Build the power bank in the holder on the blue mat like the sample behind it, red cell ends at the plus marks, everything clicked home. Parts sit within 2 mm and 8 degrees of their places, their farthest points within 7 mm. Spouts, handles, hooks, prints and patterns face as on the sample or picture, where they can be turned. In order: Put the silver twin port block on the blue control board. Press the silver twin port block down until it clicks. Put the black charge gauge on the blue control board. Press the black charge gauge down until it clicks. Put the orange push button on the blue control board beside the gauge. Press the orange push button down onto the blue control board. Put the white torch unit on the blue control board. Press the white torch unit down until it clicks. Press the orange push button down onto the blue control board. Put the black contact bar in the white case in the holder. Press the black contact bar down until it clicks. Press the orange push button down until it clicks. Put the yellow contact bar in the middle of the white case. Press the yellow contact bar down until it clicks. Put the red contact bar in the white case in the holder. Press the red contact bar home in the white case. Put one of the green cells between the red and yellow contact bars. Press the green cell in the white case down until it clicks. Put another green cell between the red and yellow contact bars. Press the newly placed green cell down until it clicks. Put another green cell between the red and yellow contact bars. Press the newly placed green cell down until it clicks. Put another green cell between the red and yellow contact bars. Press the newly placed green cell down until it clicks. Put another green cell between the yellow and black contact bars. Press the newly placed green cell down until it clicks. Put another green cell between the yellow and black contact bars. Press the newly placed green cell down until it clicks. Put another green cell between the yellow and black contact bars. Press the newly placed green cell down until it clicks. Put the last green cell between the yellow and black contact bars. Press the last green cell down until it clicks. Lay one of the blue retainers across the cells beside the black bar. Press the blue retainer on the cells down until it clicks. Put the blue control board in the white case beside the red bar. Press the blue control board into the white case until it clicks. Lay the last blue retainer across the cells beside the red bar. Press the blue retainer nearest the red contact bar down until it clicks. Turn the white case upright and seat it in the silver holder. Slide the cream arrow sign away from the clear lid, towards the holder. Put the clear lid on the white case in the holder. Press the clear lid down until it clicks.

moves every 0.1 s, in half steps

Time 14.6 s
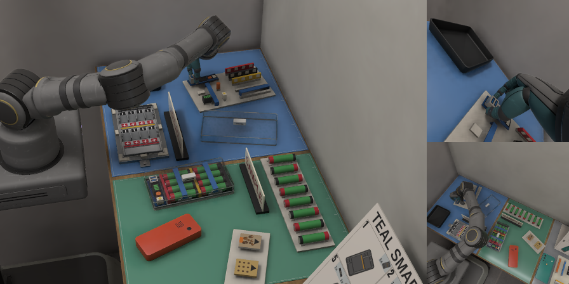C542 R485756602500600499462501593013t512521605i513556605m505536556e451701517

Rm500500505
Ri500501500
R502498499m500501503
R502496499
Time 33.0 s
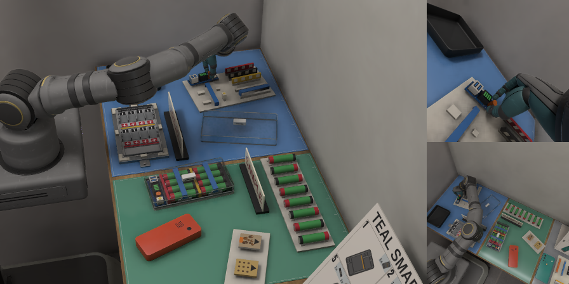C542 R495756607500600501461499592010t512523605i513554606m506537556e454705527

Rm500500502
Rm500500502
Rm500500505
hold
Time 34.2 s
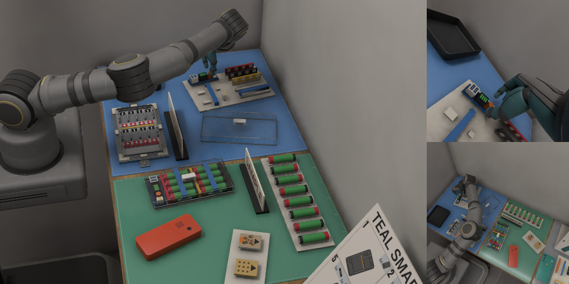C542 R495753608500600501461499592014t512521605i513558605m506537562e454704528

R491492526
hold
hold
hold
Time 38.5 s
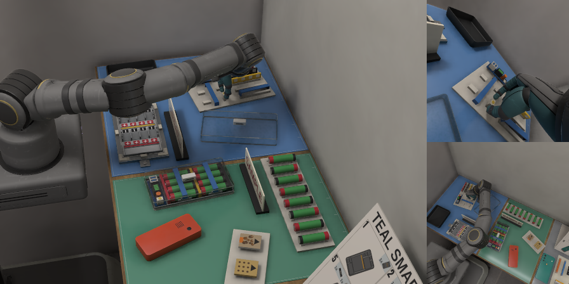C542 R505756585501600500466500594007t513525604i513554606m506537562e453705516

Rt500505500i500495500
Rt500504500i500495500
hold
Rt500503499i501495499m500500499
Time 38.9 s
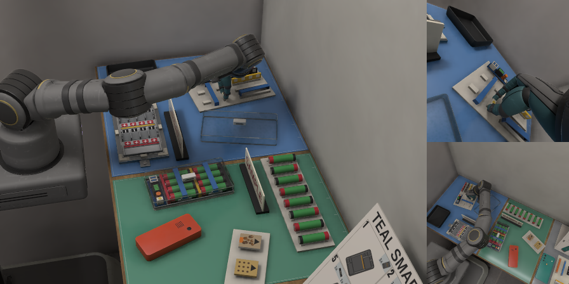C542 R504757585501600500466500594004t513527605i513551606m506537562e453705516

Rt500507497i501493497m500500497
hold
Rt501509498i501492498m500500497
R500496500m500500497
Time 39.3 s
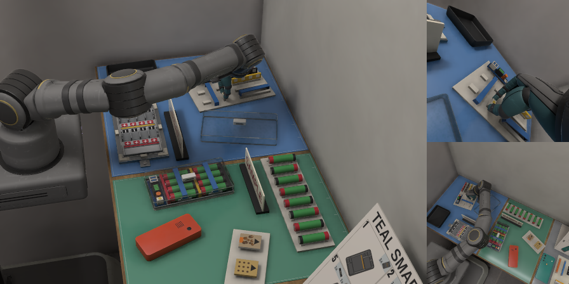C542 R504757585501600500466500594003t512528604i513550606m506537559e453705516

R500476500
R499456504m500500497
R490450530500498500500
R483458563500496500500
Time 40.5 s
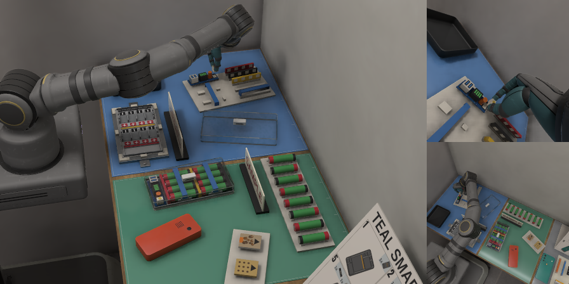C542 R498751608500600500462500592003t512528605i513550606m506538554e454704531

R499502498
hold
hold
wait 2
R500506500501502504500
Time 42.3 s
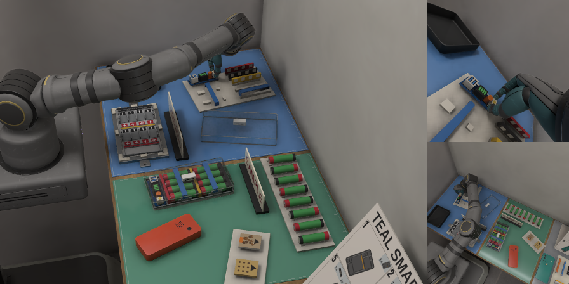C542 R498756608498600501462499593006t512526605i513552606m506538554e455707531

Rt500495500i499506500m500500501
Rt501495500i500506500m500498503
Ri500504499m500499503
Rm500498504
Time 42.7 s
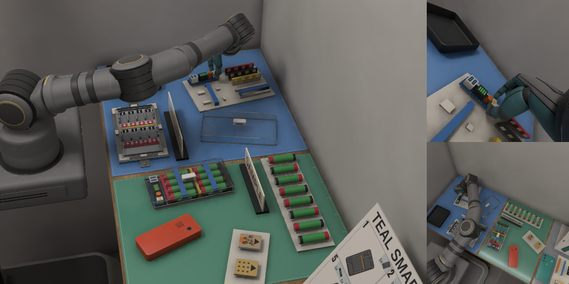C542 R498756608498600501462499593013t513521605i513557606m506537557e455707531

Rm500499503
Rm500499503
hold
R499498498m499500502
R499496498
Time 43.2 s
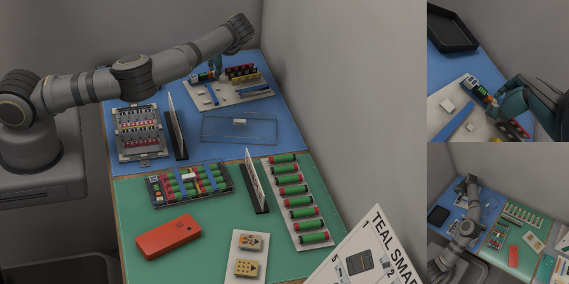C542 R498756608498600501462499593013t513521605i513558605m505535561e455707531

Rm500501501
R500496500m500501501
R500488500
R499480502m500501501
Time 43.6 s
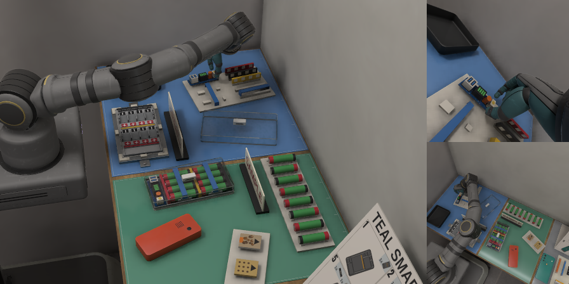C542 R498755608498600501462499593014t513521605i513558605m505536562e455707531

R494480516499500498500
R491486532499500496500
R492492529
hold
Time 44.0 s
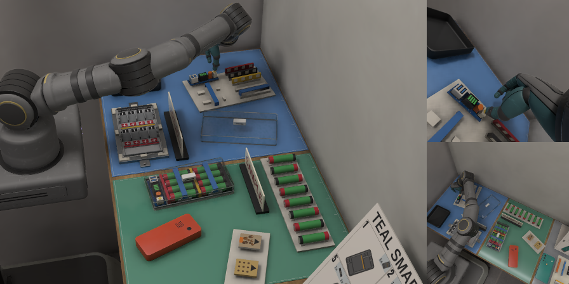C542 R497753613500600500462500593014t513521605i513558605m505537562e455705534

hold
hold
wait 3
R500504500
R500510500
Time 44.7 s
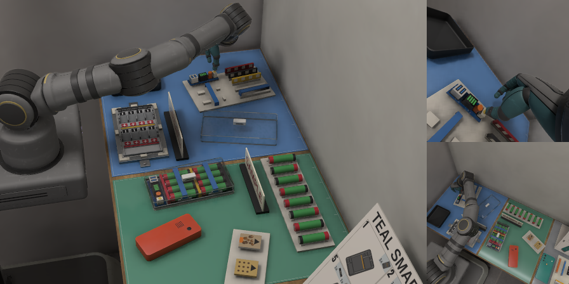C542 R497753613499600500462500593014t513521605i513558605m505537562e455705534

R499516498
R501520498
R501524498
R502526499
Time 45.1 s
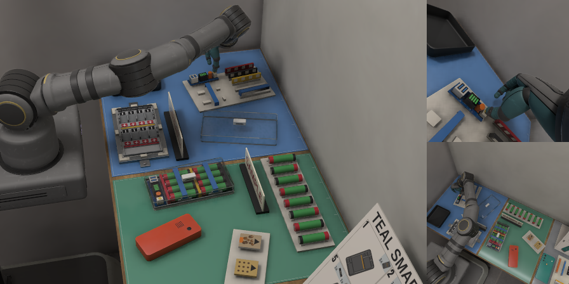C542 R497754612500600500462500593014t513521604i513558605m505537562e455706534

R502526499500500500500
hold
R502526501
hold
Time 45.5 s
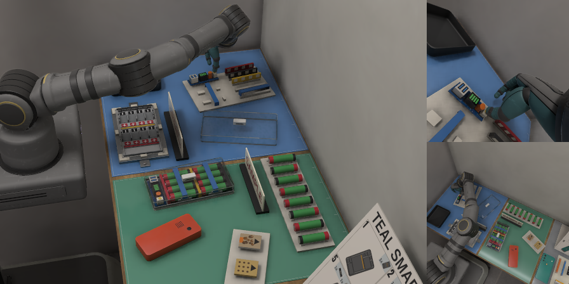C542 R497754612501600499463501593014t513521604i513558605m505537562e455706534

Rt500499500
R502522499
R502504499t500500501
R500486500
R491480498
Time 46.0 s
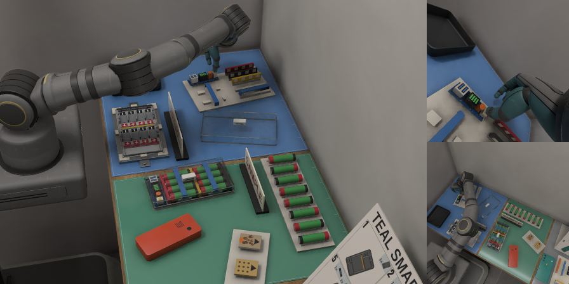C542 R497754612500600499462501593014t513521604i513558605m505537562e455705534

R481480493
R481490493
hold
R498498499
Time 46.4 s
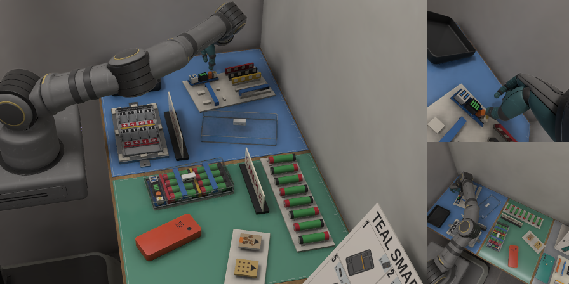C542 R494752612500600500462500593014t513521605i513558605m505537562e454703531

hold
hold
R499502498
R498506499
R498508499
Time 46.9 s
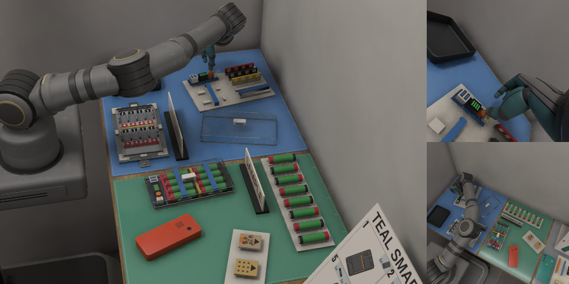C542 R494752612500600500462500593014t513521605i513558605m505537562e454703531

R498510499
R499514498
R499520498
R499526498
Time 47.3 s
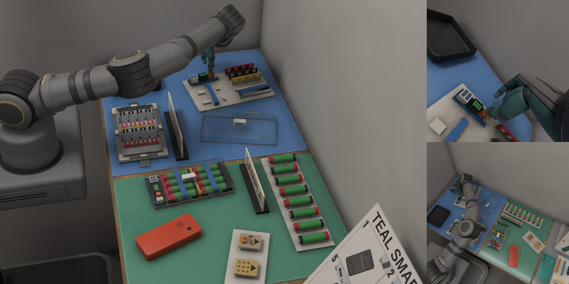C542 R494753612500600500463500593013t513522604i513558605m505537562e454704530

R502530499t500499500
Rt500498500
R502530499
Rt500497501
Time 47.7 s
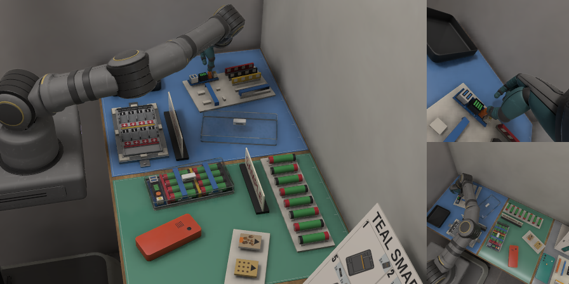C542 R494754612501600499463501593012t513523603i513558605m505537562e454704531

R502528499
Rt500496502
R502524499
R502504499t500495502
R508482498502500501500t500497502i500498500
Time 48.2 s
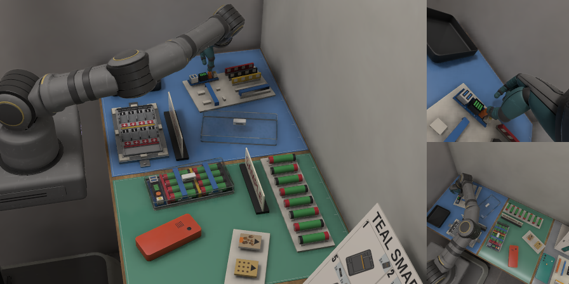C542 R494753612501600499462501593012t512522604i513558605m505537562e454704531

R532468497507502489500t500502501i500496500
R558460493513504475500t500506500i500496500
R584470489516504464500i500495500
R598486487517504459500t501509498i501493498m500500499
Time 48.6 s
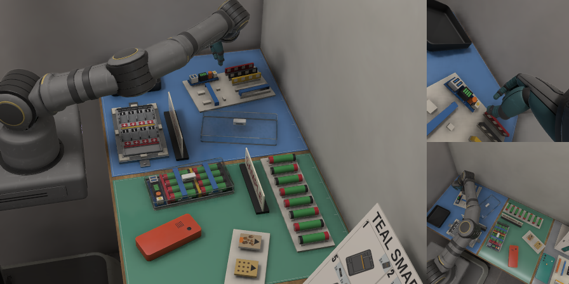C542 R503748611513599505464500593008t512525605i513554605m505537562e454703530

R588504488514504464500t500501500i500499500m499500500
R566514491510504472500t501505499i501495499m500500499
R536516495506502484500t501511496i502490496m500500497
R514514498t500498501i500502501m500500501
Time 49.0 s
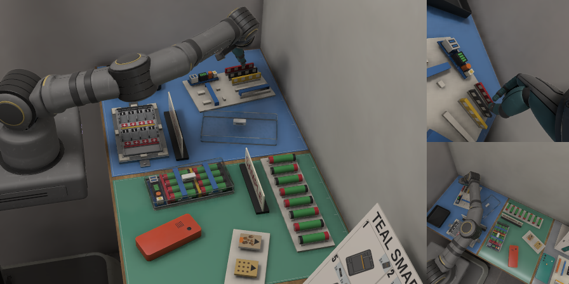C542 R517749610531594512466500594000t513532603i514546603m505537561e455706530

R502510499501500498500i499506502
Rt499493502m500500502
hold
hold
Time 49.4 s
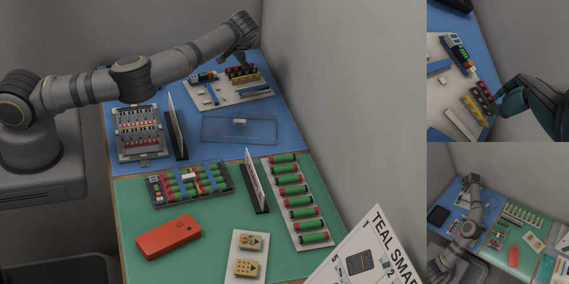C542 R517751610532594512466499594005t513527605i513552605m505537563e455706529

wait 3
R500510500
R500520500
R500526500498498501500
R500524500t500504500i500498500
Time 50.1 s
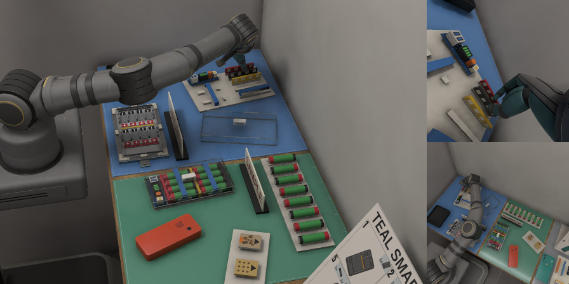C542 R517754610532594512466500594005t512527605i513552605m505537563e455707529

R500516500t500506500i500496500e499500502
R499510498t500506500i500495500
R499504498t500506500i500495500
Rt500505500i500495500
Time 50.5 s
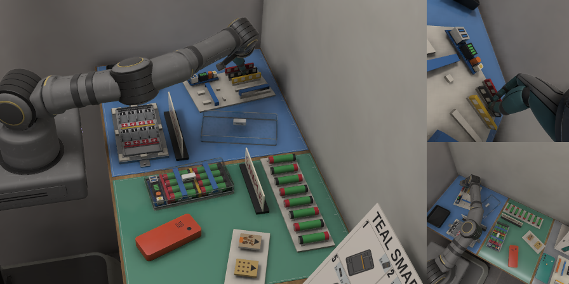C542 R517756610532594512465500594000t512532605i513548606m505537563e455708529

Rt501504499i501497499
Rt501507497i501493497m500500497
hold
Rt501509497i501491497m500500497
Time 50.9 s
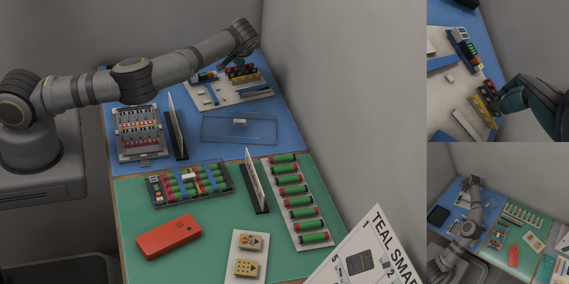C542 R517756610532594512465500594000t512533605i513547605m505537560e455708529

Rm500500497
hold
hold
R499484498500502500500m500500497
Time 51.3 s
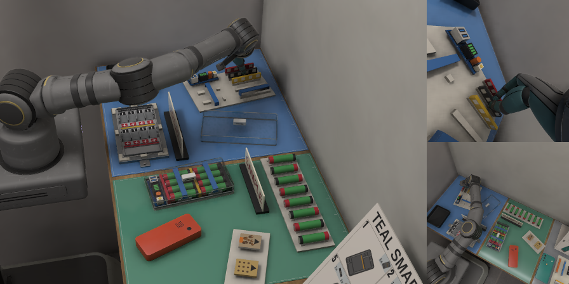C542 R517756610532594512465500594000t512533605i513547606m505537558e455708529

R498458499500506500500
R486440494502520499500
R466448485500544500500
R451464477500564500500
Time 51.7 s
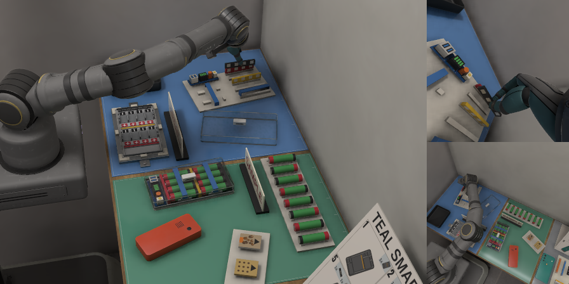C542 R515748609533594508477500597000t512533605i513547606m505537555e453700525

R442478473500574500500
R440484474500576500500
R440488474501576502500
R442486473501578502500
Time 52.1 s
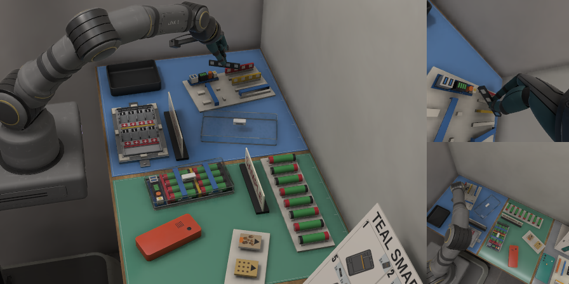C542 R503745603533594489530501595000t512533605i513547606m505537555e438676524

R446482472502578501500e393410569
R446478474502578499500e408438555
R448480474502578499500e433462533
R448480474500578500500e454478520
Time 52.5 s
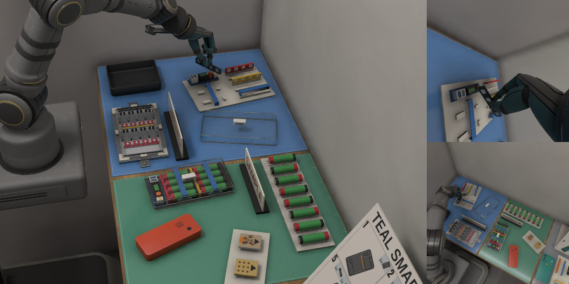C542 R493741597524594476571500570000t512533605i513547606m505537555e420662534

R448480474500578500500e476490509
R448482474500578500500e493498504
R448484472500578500500e510504499
R448484472500578500500e524510497
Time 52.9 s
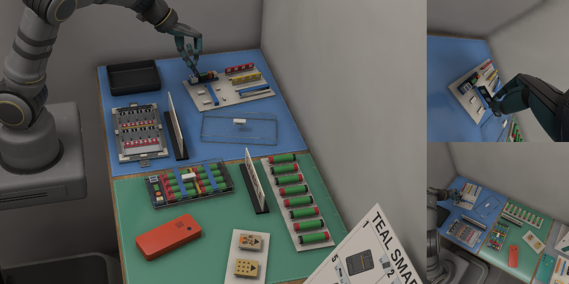C542 R483738592510594467596500528000t512533605i513547606m505537555e417661535

R448482472501578502500e537516497
R448486472501578502500e545524497
R447490470501578502500e550528500
R447498468501578502500e540524509
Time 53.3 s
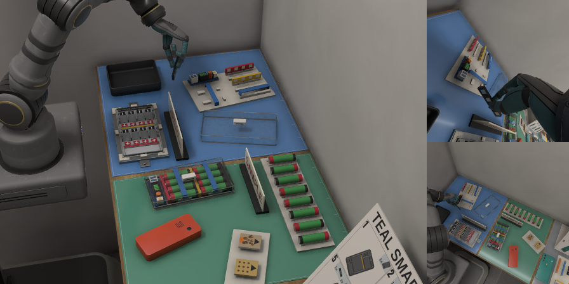C542 R472736587494594467598499479000t512533605i513547606m505537555e424664535

R447502468501578502500
R445510469501578502500e524516516
R447520470501578502500e530522510
R447530468501578504500e535526504
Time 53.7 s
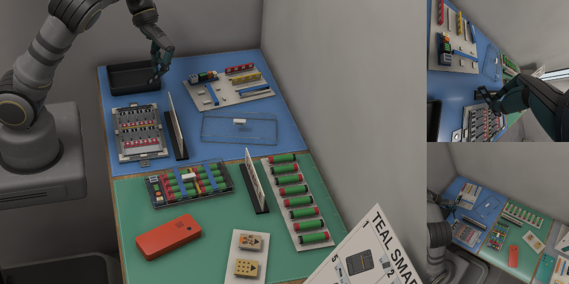C542 R462738581479594474576499436000t512533605i513547606m505537555e428667537

R447536468501578504500e529522500
R446538466499578502500
R446538466499578502500
R454542472500566500500
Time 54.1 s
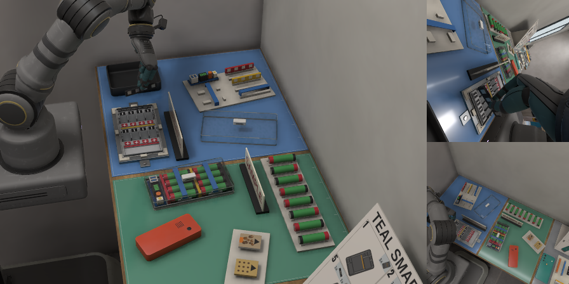C542 R453744576469594485542500409000t512533605i513547606m505537555e432670536

R467550479500548500500
R481546487500528500500
R492532494
R499516498501504502500
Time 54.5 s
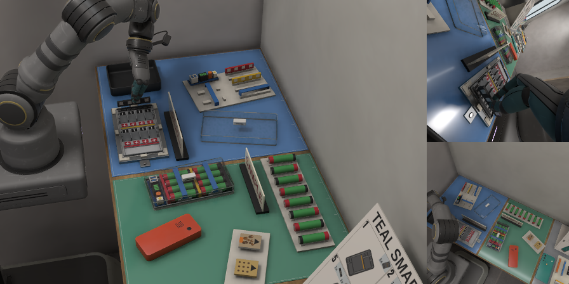C542 R448753574467594493520499402000t512533605i513547606m505537555e434672536

R502508499
R502504499
hold
Rt502509497m500501499
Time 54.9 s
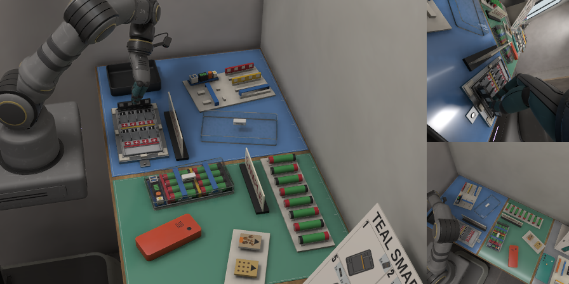C542 R448753574466594493520500402000t512533605i513547606m505537555e435673536

hold
hold
hold
R500506500498502499500
